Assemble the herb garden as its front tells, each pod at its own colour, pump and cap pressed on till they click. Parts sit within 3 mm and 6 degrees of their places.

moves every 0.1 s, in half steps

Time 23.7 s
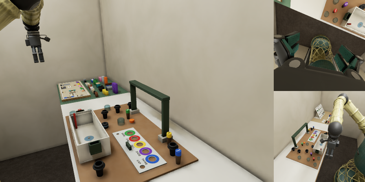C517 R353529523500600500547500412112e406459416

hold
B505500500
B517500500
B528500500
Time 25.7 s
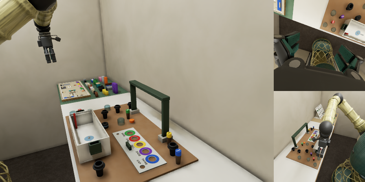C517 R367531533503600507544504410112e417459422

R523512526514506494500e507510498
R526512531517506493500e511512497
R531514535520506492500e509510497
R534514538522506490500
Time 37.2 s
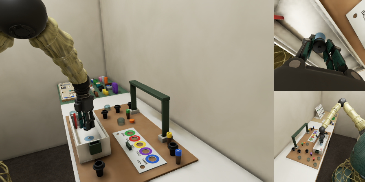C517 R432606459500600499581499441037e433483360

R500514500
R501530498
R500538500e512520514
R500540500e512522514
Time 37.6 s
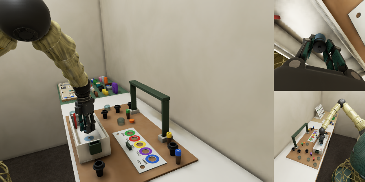C517 R432611459500600499581499441037e434485362

R498534499e510518514
R498528499e507514511
R497520501e505510510
R497514501e504508508
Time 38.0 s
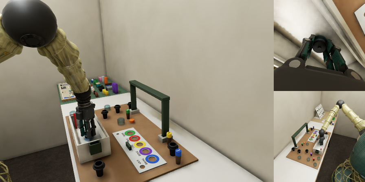C517 R432618459500600499581499441037e436488364

R500506500e503506505
R498506499500500500500e502506501
hold
R497504501
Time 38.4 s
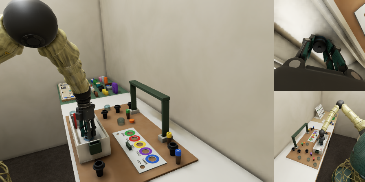C517 R432618459501600499581498441037e436488364

R497502501
R497492501
R497480501
R500472500
R500472500
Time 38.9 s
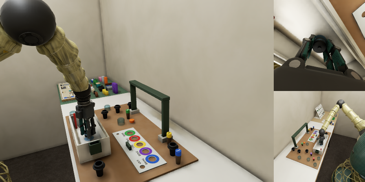C517 R432615459501600499581499441037e435486363

R500484500
R499494502
hold
hold
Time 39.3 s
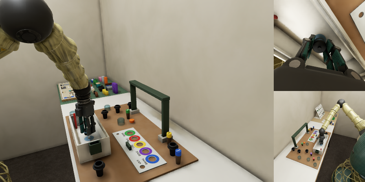C517 R432613459500600499581499441037e435485363

R500510500e504510501
R500520500e507514504
R500524500e508514507
R498520499
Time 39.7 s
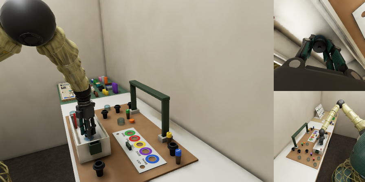C517 R432616459500600499581499441037e436487363

R498514499
R499510502
R499506502
hold
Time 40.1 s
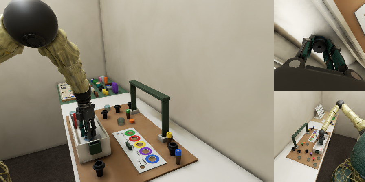C517 R432618459501600499581498441036e437488365

hold
R498492499
R498480499
R500472500
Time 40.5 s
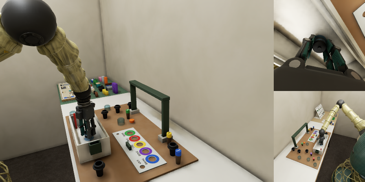C517 R432616459500600499581499441036e436487364

R499474502e493490489
R499484502e496496492
Re499500497
R500498500
hold
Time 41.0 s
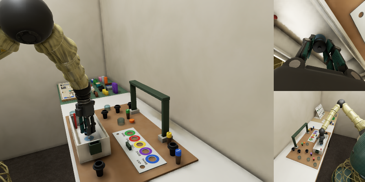C517 R432613459500600499581499441036e435486362

R498500499
R499510502
R499520502
R500522500
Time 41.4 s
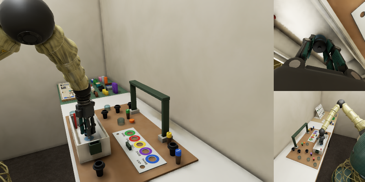C517 R432615459500600499581499441036e435487363

R498520499
R498514499
R500510500
R500506500
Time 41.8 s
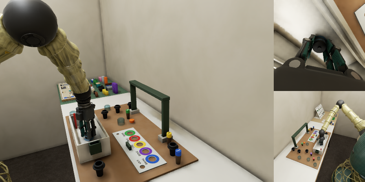C517 R432618459501600499581499441036e436488365

hold
hold
R497500501
hold
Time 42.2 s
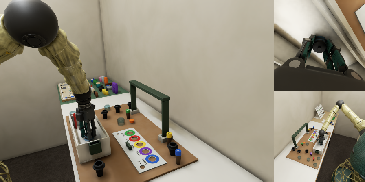C517 R432619459501600499581499441036e436488365

R497504501e503506497
R497508501500500500500e504510499
R497512501
R497516501
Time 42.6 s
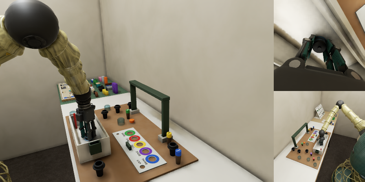C517 R432619459501600499581498441036e437489365

R498520499
R498526499
R498528499
R497530501
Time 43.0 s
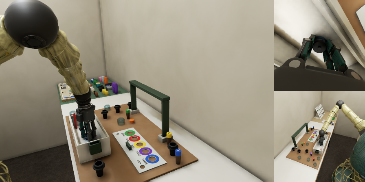C517 R432620459501600499581498441037e437489365

hold
hold
R497518501
R497508501
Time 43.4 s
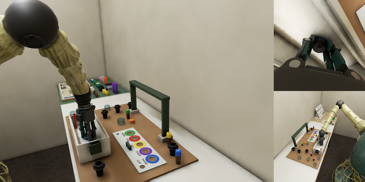C517 R432620459501600499581498441037e437489365

R497502501
R497496501
hold
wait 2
R497498501500500500517
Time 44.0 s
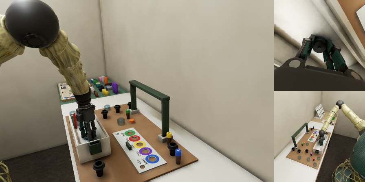C517 R432620459501600499581498441037e437488365

Re501506496
R497498501
hold
hold
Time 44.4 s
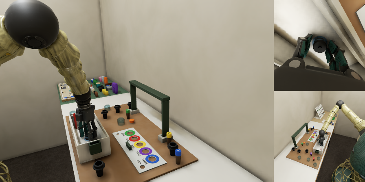C517 R432620459501600499581498441054e437489365

hold
hold
R500478500
R500454500
R501428496500498500500e479468466
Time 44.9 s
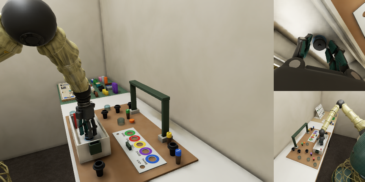C517 R432615459501600499581499441054e435486363

R506412489500494500486e474468452
R519418468500486500500e471478434
R532436447497476501500e471488415
R541462438497468501500e476510417
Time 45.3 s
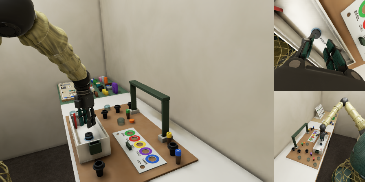C517 R436598452501600499587499450040e429481349

R547486438499464502500
R552500443500464500500
R554502450498464499500
R555500459498464499500e491524461
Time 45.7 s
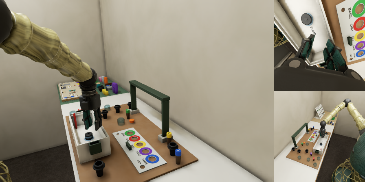C517 R446597440501600499597499475040e426486335

R559500467498464499500e495526469
R564500472498464499500e500522481
R566500479498464499500
R569500487500464500500
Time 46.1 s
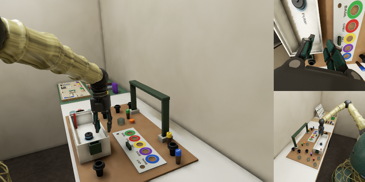C517 R460597433501600499600499502040e425491330

R571500494500464500500
R575500501498464499500e517514520
R577506508498464499500
R569522514500470500500
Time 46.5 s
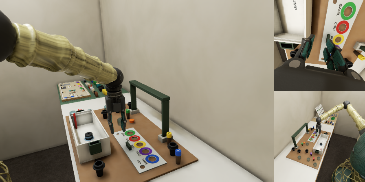C517 R476597433500600499596500529040e428494334

R556538514501476498500
R533546509501484498500
R513540504e513522513
R502524501
